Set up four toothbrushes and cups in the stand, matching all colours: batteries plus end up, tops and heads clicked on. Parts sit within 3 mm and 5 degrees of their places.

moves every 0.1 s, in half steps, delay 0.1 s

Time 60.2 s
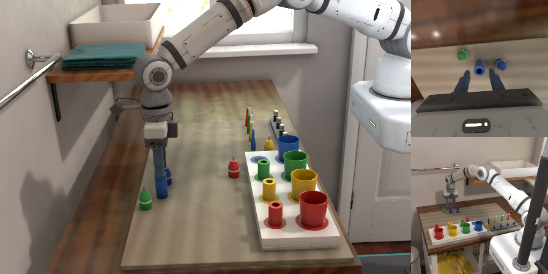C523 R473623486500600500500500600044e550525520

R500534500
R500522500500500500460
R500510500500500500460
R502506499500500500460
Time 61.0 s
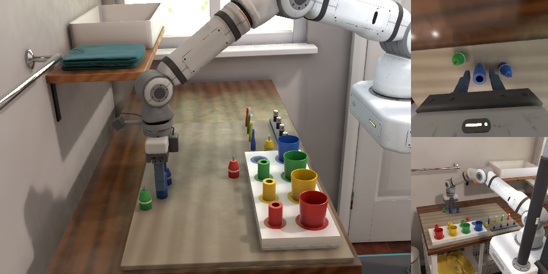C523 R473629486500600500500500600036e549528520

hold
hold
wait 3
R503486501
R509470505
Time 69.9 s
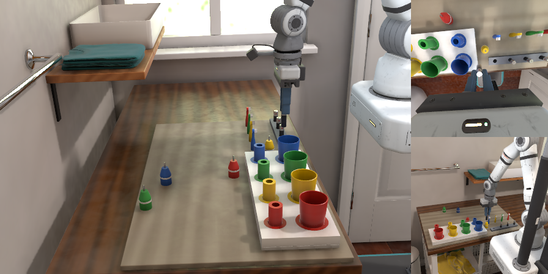C523 R550603525500600500500500600013e600469543

R471500386
R469502387
R469502387
R469502387
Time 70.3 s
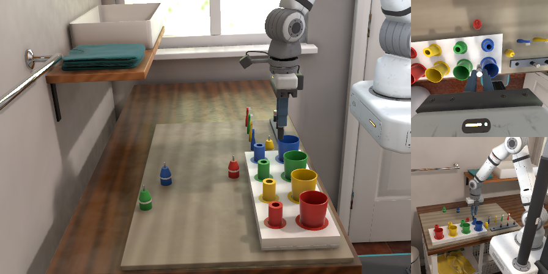C523 R544603502500600501500499600013e595474531

R471502386
R471502386
R469500387
R469500387
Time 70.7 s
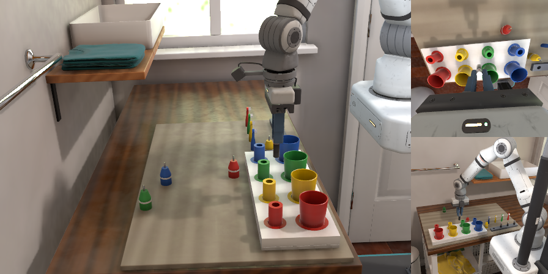C523 R538603478500600501500499600013e590481519

R469502387
R471502390
R473506400
R479512418
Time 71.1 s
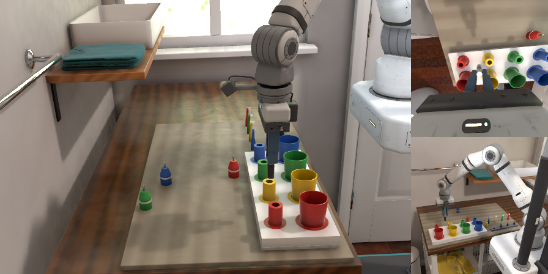C523 R532603454500600501500499600013e585491506

R487518447
R493520475
R497512493
hold
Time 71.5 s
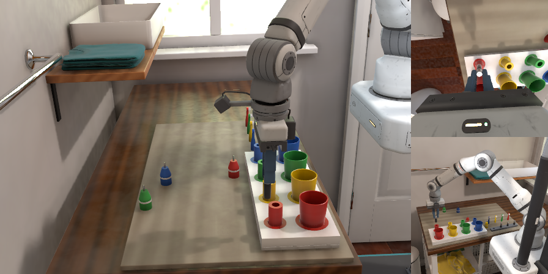C523 R529607445500600500500500600013e583497501

R500500500
hold
hold
R509500500
R518502501
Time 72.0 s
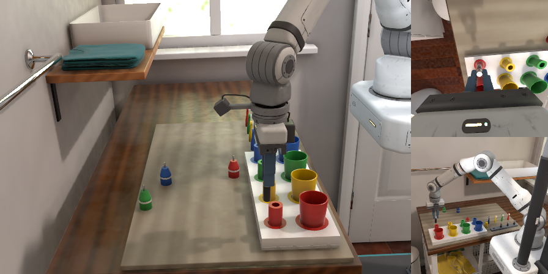C523 R529608445500600500500500600013e583497501

R522504501
R521506502
R512508501
R506510499
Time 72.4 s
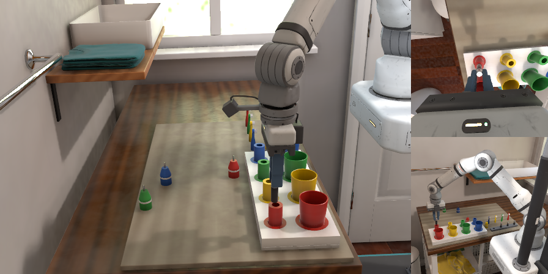C523 R533609445500600500500500600013e585496501

R502514499
R500518500
R501514502
hold
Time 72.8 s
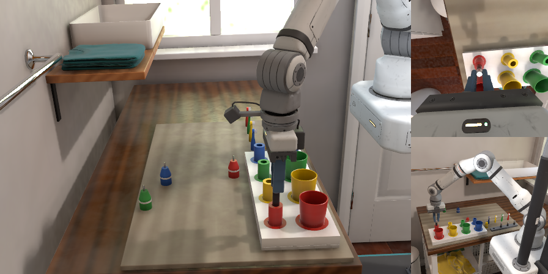C523 R534612445500600500500500600013e584497500

R500498500
hold
hold
hold
R500508500
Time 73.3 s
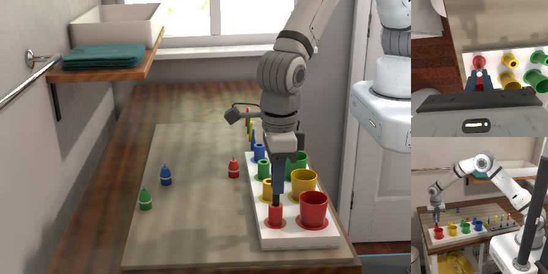C523 R534612445500600500500500600013e584497500

R500518500
R500528500
R500528500
R500526500
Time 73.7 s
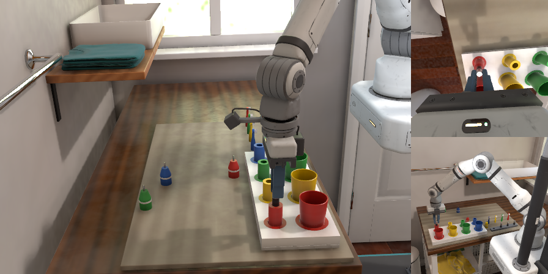C523 R534615445500600500500500600013e583499499

R500520500
hold
hold
hold
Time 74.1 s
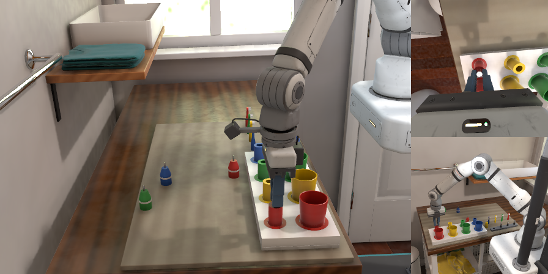C523 R534619445500600500500500600013e582501498

R500502500500500500515
hold
hold
hold
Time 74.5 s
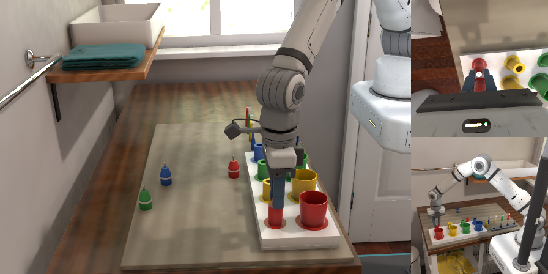C523 R534620445500600500500500600028e582501498

hold
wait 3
R501482502
R502464505
R504450518
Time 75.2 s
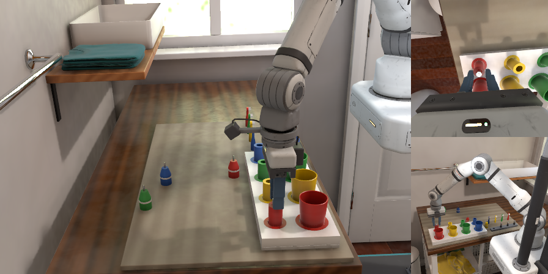C523 R534617445500600500500500600028e583499499

R507448536500500500503
R511466565
R517488589
R520502605
